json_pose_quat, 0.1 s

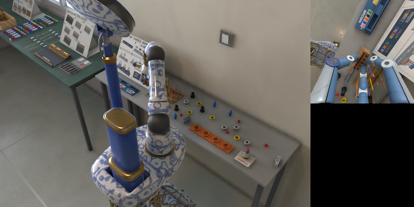R 401 459 909, -4 18 -98, 100 0 -4, 15, tips 0 -20 146, 9 9 144, -9 9 143. Base. Camera -650 -744 2099, 51 55 -66, 70 -71 -4
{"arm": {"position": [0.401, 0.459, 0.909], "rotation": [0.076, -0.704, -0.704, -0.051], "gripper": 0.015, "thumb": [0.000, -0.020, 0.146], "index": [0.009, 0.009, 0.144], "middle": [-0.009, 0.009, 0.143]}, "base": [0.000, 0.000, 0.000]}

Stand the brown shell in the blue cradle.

{"arm": {"position": [0.401, 0.460, 0.908], "rotation": [0.075, -0.704, -0.704, -0.050], "gripper": 0.001, "thumb": [0.000, -0.010, 0.142], "index": [0.004, 0.002, 0.140], "middle": [-0.005, 0.003, 0.139]}, "base": [-0.001, 0.034, 0.000]}
